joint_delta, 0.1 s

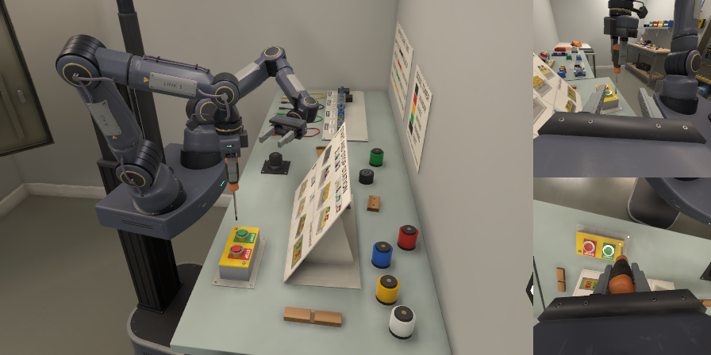R joints -12 2 5 110 -20 75 -3, 350 -199 233, -1 -1 -100, -45 90 0, 32. L joints 47 54 64 108 23 54 73, 386 12 230, -25 -97 -8, -97 25 0, 56. Torso joints 520. Base. Camera 757 -1015 769, -31 80 -52, 94 33 -4

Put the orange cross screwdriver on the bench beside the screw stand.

R494503516494501509295468 B500500500
